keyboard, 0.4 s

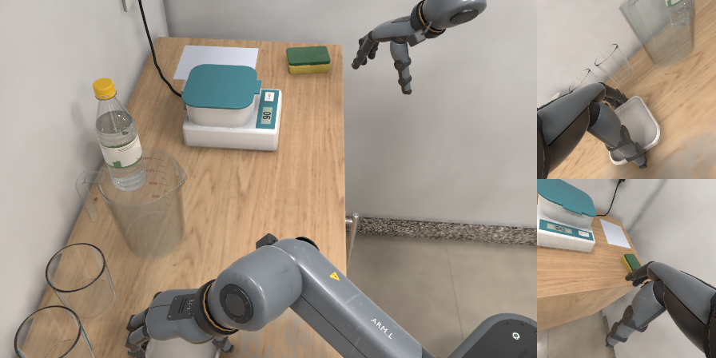R 219 589 838, 0 100 0, -64 0 77, 96, tips 17 -13 122, 29 106 124, 6 107 125, -18 107 121. L -120 672 334, -3 100 2, 98 3 -19, 96, tips 17 12 122, 29 -101 125, 6 -101 125, -17 -101 121. Camera 1549, 0 73 69, 100 1 0

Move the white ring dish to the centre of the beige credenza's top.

L> r2 thumb -2 30 -5 index 1 -17 -3 middle 0 -8 0 ring 0 -6 -1
